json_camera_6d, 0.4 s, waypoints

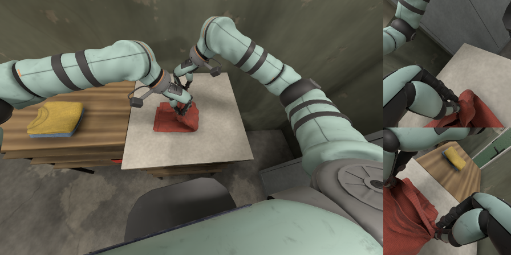R -31 -151 486, -1 47 88, -100 -2 0, 0, tips 13 31 105, 19 42 105, 4 41 105. L -32 -52 434, -1 47 88, -100 -2 0, 0, tips 13 -30 105, 18 -42 105, 2 -39 106. Base. Head -14 52. Camera 485, 4 -47 -88
{"right": {"position": [-0.031, -0.151, 0.486], "rotation": [-0.015, 0.881, -0.472, -1.000, -0.019, -0.005], "gripper": 0.000, "thumb": [0.013, 0.031, 0.105], "index": [0.019, 0.042, 0.105], "middle": [0.004, 0.041, 0.105]}, "left": {"position": [-0.032, -0.052, 0.434], "rotation": [-0.018, 0.880, -0.475, -1.000, -0.019, 0.001], "gripper": 0.000, "thumb": [0.013, -0.030, 0.105], "index": [0.018, -0.042, 0.105], "middle": [0.002, -0.039, 0.106]}, "base": [0.000, 0.000, 0.000], "head": [-0.243, 0.908]}

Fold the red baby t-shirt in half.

{"right": {"position": [-0.076, -0.144, 0.504], "rotation": [-0.014, 0.882, -0.472, -1.000, -0.009, 0.014], "gripper": 0.000, "thumb": [0.015, 0.053, 0.095], "index": [0.016, 0.027, 0.099], "middle": [0.004, 0.034, 0.101]}, "left": {"position": [-0.078, -0.044, 0.451], "rotation": [-0.018, 0.880, -0.475, -1.000, -0.010, 0.019], "gripper": 0.000, "thumb": [0.015, -0.053, 0.096], "index": [0.016, -0.027, 0.099], "middle": [0.004, -0.031, 0.101]}, "base": [0.000, 0.000, 0.000], "head": [-0.243, 0.907]}
